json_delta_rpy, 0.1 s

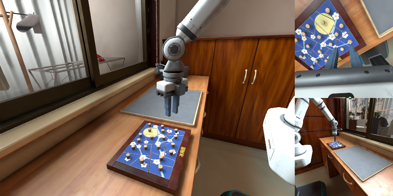R 482 193 123, 0 0 -100, -35 -93 0, 26. Camera 289 633 369, 53 -76 -37, -83 -56 -3

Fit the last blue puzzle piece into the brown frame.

{"arm": {"position": {"x": -11.0, "y": -5.2, "z": 13.8}}}
